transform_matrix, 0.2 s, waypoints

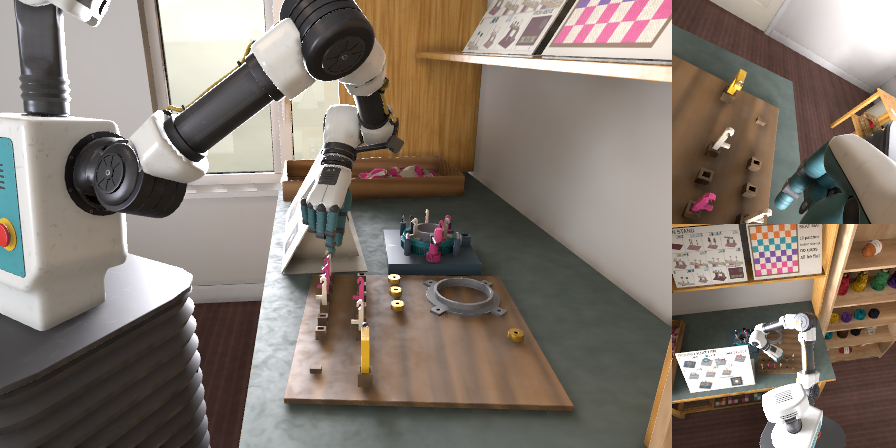R 307 -351 141, 0 0 -100, -99 -17 0, 8, tips 15 30 124, 15 63 126, 6 44 75, -10 40 66, -22 39 59. Base. Camera -401 -764 477, 81 47 -34, 50 -87 -2
matrix: 0.169 -0.986 0.004 0.307 -0.986 -0.169 0.003 -0.351 -0.002 -0.004 -1.000 0.141; gripper: 0.008; thumb: 0.015 0.030 0.124; index: 0.015 0.063 0.126; middle: 0.006 0.044 0.075; ring: -0.010 0.040 0.066; little: -0.022 0.039 0.059
base: 0.000 0.000 0.000

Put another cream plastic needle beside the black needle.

matrix: 0.378 -0.926 0.004 0.282 -0.926 -0.378 0.004 -0.340 -0.002 -0.005 -1.000 0.116; index: 0.015 0.064 0.126; middle: 0.006 0.043 0.074; little: -0.021 0.039 0.059
